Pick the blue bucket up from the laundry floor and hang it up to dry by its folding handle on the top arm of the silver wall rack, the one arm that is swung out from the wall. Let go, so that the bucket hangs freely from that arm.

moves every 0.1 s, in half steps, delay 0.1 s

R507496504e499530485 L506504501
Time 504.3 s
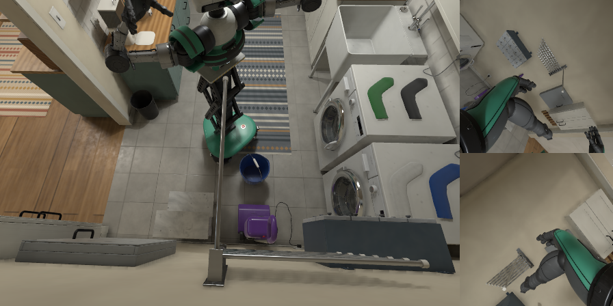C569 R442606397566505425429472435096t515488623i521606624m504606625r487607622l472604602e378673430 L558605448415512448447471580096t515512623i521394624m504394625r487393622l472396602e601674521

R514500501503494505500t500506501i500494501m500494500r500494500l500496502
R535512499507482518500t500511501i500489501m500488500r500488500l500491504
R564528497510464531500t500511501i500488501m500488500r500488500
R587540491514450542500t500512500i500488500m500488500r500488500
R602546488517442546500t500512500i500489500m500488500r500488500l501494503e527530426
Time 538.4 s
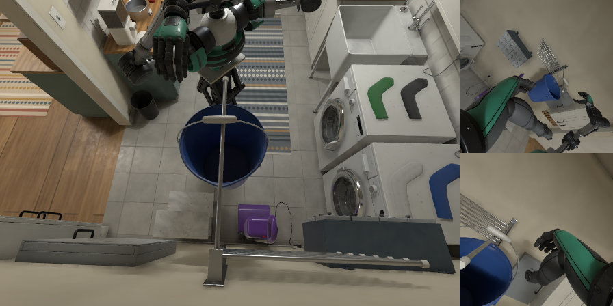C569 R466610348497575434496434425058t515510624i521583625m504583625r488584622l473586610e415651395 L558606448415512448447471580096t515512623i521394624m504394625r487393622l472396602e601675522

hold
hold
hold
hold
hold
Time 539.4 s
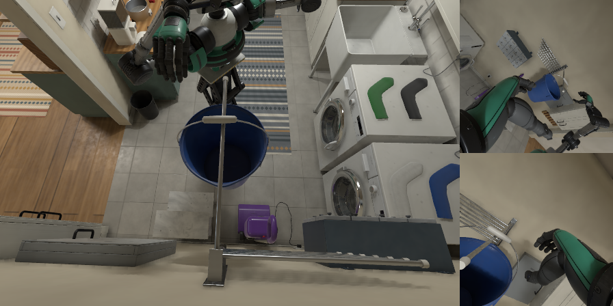C569 R466610348497575434496434425058t515510624i521583625m504583625r488584622l473586610e415651395 L558606448415512448447471580096t515512623i521394624m504394625r487393622l472396602e601675522

hold
hold
hold
hold
hold
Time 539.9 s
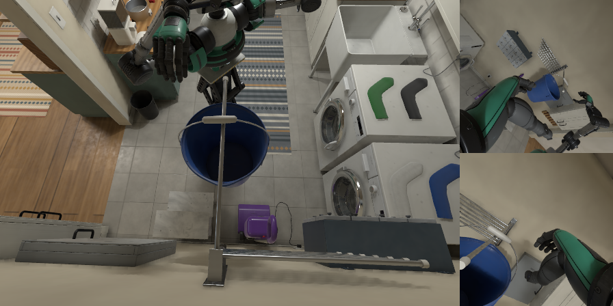C569 R466610348497575434496434425058t515510624i521583625m504583625r488584622l473586610e415651395 L558606448415512448447471580096t515512623i521394624m504394625r487393622l472396602e601675522

hold
hold
hold
hold
hold
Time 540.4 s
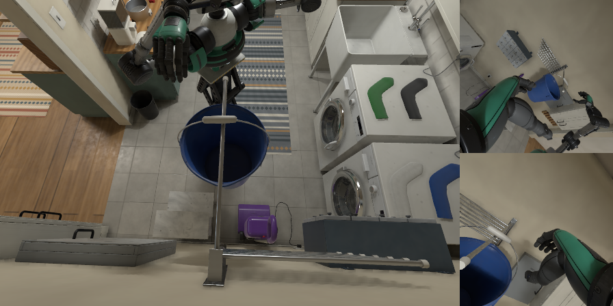C569 R466610348497575434496434425058t515510624i521583625m504583625r488584622l473586610e415651395 L558606448415512448447471580096t515512623i521394624m504394625r487393622l472396602e601675522

hold
hold
hold
hold
hold
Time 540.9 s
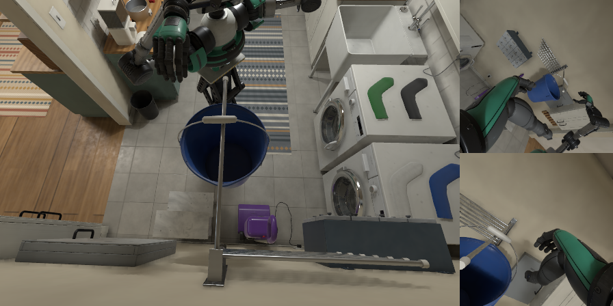C569 R466610348497575434496434425058t515510624i521583625m504583625r488584622l473586610e415651395 L558606448415512448447471580096t515512623i521394624m504394625r487393622l472396602e601675522

hold
hold
hold
hold
hold
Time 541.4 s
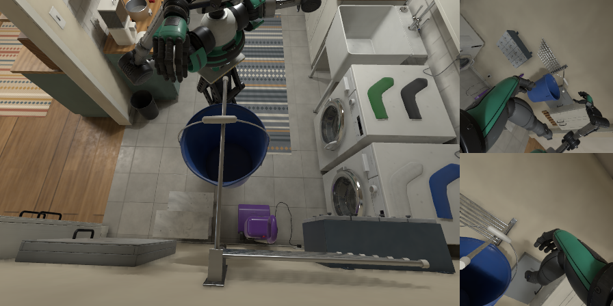C569 R466610348497575434496434425058t515510624i521583625m504583625r488584622l473586610e415651395 L558606448415512448447471580096t515512623i521394624m504394625r487393622l472396602e601675522

hold
hold
hold
hold
hold
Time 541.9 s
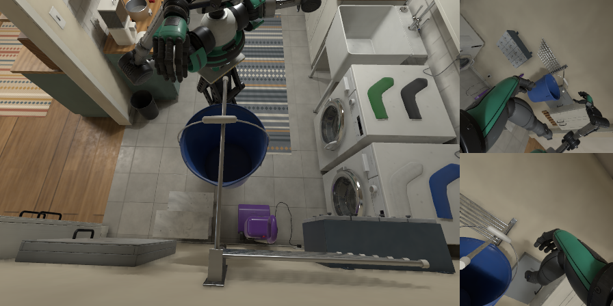C569 R466610348497575434496434425058t515510624i521583625m504583625r488584622l473586610e415651395 L558606448415512448447471580096t515512623i521394624m504394625r487393622l472396602e601675522

hold
hold
hold
hold
hold
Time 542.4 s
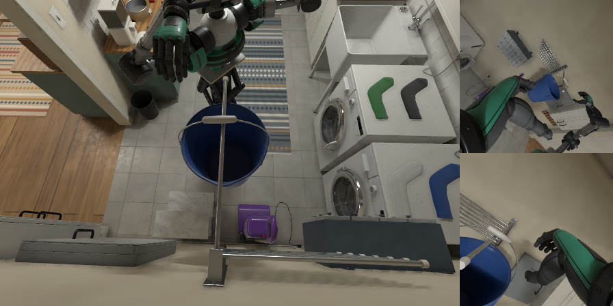C569 R466610348497575434496434425058t515510624i521583625m504583625r488584622l473586610e415651395 L558606448415512448447471580096t515512623i521394624m504394625r487393622l472396602e601675522

done
